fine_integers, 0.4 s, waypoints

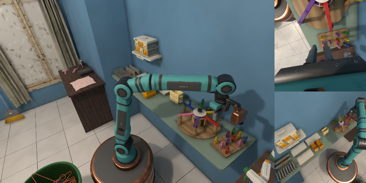R 713 -71 1064, 0 1 -100, 81 59 0, 22. Base. Camera 455 -783 1718, -22 81 -55, 98 19 -11
71334,-7115,106403,-14239,-27929,-93,2213,0,0,0

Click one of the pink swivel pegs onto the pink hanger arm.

75427,-12431,96903,-14011,-28175,7,2213,10,-10,-3
